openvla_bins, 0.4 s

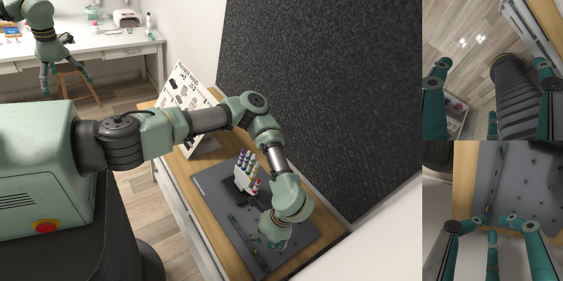R 169 308 715, -11 69 72, 96 -11 25, 24, tips 0 -20 147, 17 10 146, -17 10 147. L -517 -209 803, -11 69 71, 96 -12 26, 142, tips 0 82 147, 71 -41 147, -71 -41 147. Base. Camera 820, 11 -69 -71

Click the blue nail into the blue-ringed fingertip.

132 165 129 118 193 196 44 128 128 128 128 128 128 128 128 128 128 128 128 128 128 128 255 128 128 128 128 128 128 128 128 128 128 128 128
